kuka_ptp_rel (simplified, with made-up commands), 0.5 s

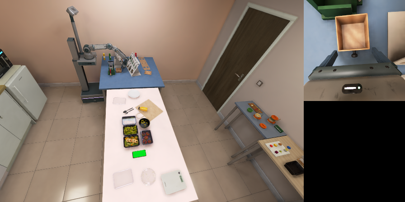R joints 3 75 -31 56 23 79 151, 612 -197 43, -42 -1 -91, 0 100 0, 110. Torso joints 593. Base. Camera 457 -2322 1430, 27 64 -72, 96 -25 13

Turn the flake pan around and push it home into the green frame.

PTP_REL {A1 -0.14, A2 0.35, A3 0.17, A4 1.35, A5 0.21, A6 -1.58, A7 -0.32}
